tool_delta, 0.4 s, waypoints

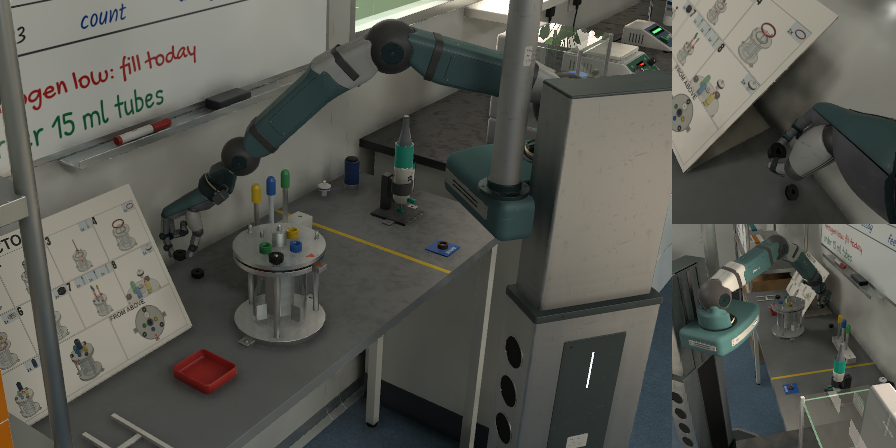R -293 850 1552, -5 98 -17, -97 -1 23, 11, tips 15 29 124, 17 64 125, 7 45 63. Base. Camera 956, 1 45 89, 100 -2 0

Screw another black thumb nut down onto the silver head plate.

R514425424501500500489t502519494i501483493m500500500 B500500500
